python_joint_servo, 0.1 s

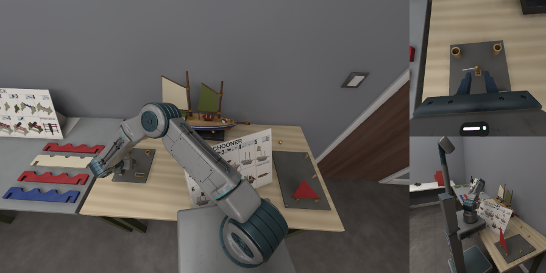R joints -34 67 40 87 -92 63 -51, 473 473 63, 56 -10 -82, -18 -98 0, 30. Torso joints 595. Base. Head -7 51. Camera -1 141 801, 62 -8 -78, -13 -99 0
arm.servo_j([-0.600, 1.162, 0.694, 1.520, -1.598, 1.108, -0.898])
arm.gripper.move(0.030)
torso.move(0.595)
base.move(0.000, 0.000, 0.000)
head.move(-0.129, 0.889)

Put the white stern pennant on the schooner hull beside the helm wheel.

arm.servo_j([-0.593, 1.188, 0.691, 1.503, -1.620, 1.099, -0.899])
head.move(-0.129, 0.887)
